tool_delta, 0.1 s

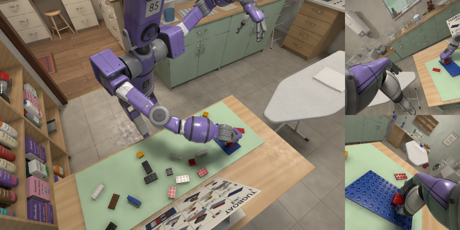R 286 835 463, 1 100 0, 85 -1 53, 25, tips 16 24 124, 24 65 125, 7 65 124, -10 43 56. L 366 430 835, 0 100 0, -71 0 71, 96, tips 15 12 123, 21 -106 124, 4 -106 125, -13 -107 122. Base. Camera 1729, -3 79 62, 100 3 0

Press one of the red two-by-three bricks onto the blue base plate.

R500498503501500500486t503530490i497486495m499486495r500500500 L499497501500500500500 B500500500
